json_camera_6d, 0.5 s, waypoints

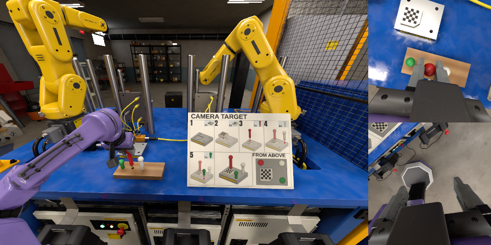R 405 80 194, 0 90 44, 91 18 -37, 94. L -232 121 517, -2 56 83, 100 -2 4, 23. Base. Camera 1353, 0 -90 -44
{"right": {"position": [0.405, 0.080, 0.194], "rotation": [0.412, -0.403, 0.817, 0.911, 0.182, -0.370], "gripper": 0.094}, "left": {"position": [-0.232, 0.121, 0.517], "rotation": [-0.045, -0.829, 0.558, 0.999, -0.025, 0.044], "gripper": 0.023}, "base": [0.000, 0.000, 0.000]}

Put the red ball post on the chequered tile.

{"right": {"position": [0.405, 0.080, 0.194], "rotation": [0.412, -0.403, 0.817, 0.911, 0.182, -0.370], "gripper": 0.094}, "left": {"position": [-0.310, 0.043, 0.644], "rotation": [-0.153, -0.824, 0.546, 0.985, -0.082, 0.152], "gripper": 0.000}, "base": [0.000, 0.000, 0.000]}
